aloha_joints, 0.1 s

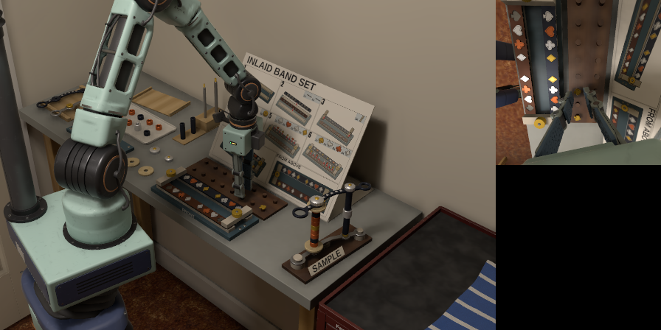R joints -32 31 -22 119 21 34 56, 439 97 47, 0 0 -100, 88 48 0, 26. Torso joints 396. Base. Camera -340 -1125 1093, 45 69 -56, 84 -54 0
[-0.560, 0.549, -0.389, 2.072, 0.370, 0.586, 0.984, 0.19, 0.396, 0.000, 0.000, 0.000]

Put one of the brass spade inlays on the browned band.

[-0.556, 0.555, -0.382, 2.074, 0.373, 0.576, 0.975, 0.19, 0.396, 0.000, 0.000, 0.000]
